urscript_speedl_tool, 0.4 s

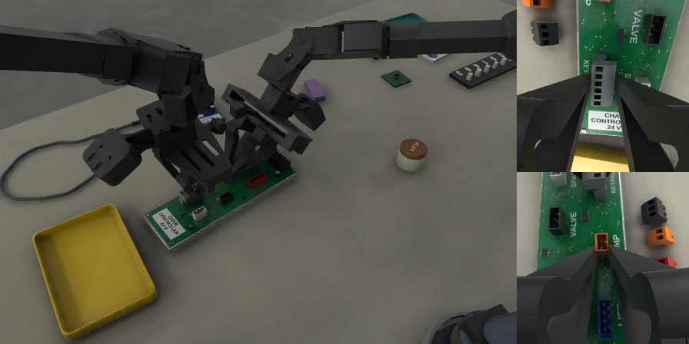R -34 481 462, -49 77 -42, -63 2 78, 8. L -89 468 413, -3 100 3, 62 4 -78, 17. Camera 506, 0 72 69, 100 -1 0

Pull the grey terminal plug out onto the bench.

speedl(in_tool([0.000, 0.000, 0.000, 0.00, 0.00, 0.00]), a=5) # right
rq_move(255) # right
speedl(in_tool([0.000, 0.000, 0.000, 0.00, -0.01, 0.00]), a=5) # left
rq_move(239) # left
